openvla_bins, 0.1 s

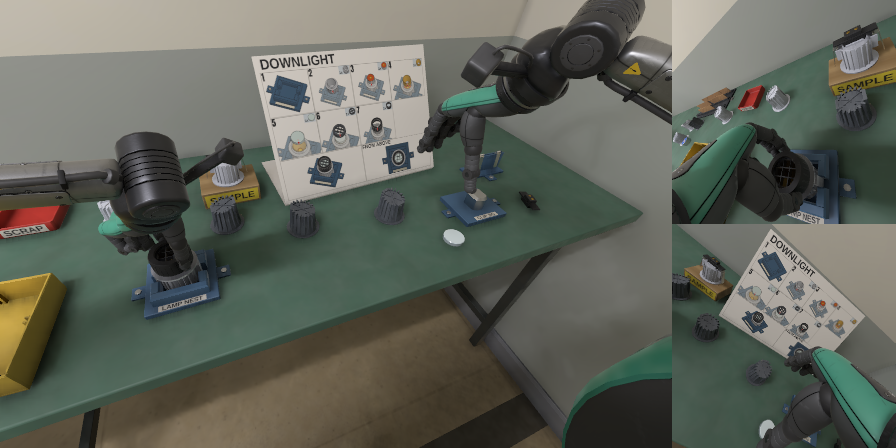R 171 -94 466, -5 73 68, -36 -65 67, 96, tips 15 -12 123, 21 106 124, 4 106 125, -13 107 122, -28 104 102. L -255 44 462, -4 72 69, 82 42 -38, 50, tips 15 -14 124, 24 -78 125, 6 -79 125, -10 -42 56, -22 -42 51. Base. Camera 1286, 5 -73 -68

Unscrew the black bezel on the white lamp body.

128 128 128 128 128 128 255 128 128 128 128 128 128 128 128 128 128 128 128 128 128 128 128 128 128 130 97 99 93 128 128 128 128 128 128 128 128 128 128 128 128 128 128 128 128 128 128
